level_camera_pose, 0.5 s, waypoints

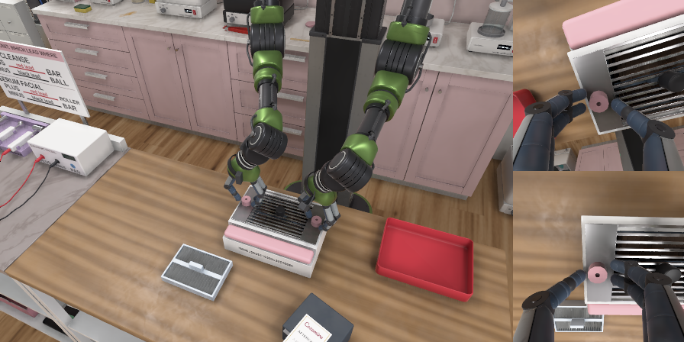R -65 777 709, 0 100 -1, 96 -1 -29, 34, tips 0 -27 145, 12 25 146, -12 24 146. L 129 778 626, 0 100 -1, -71 1 71, 35, tips 0 27 145, 12 -25 146, -12 -25 146. Base. Camera 887, -3 69 73, 100 5 0
R484694427500600499596499471034t500500500i500500500m500500500 L532694406500600499429501571035t500500500i500500500m500500500 B500500500

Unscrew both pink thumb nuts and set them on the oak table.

R483694427499600500506500400034t500499500 L532694407500600500542500591034t500501500m500501500
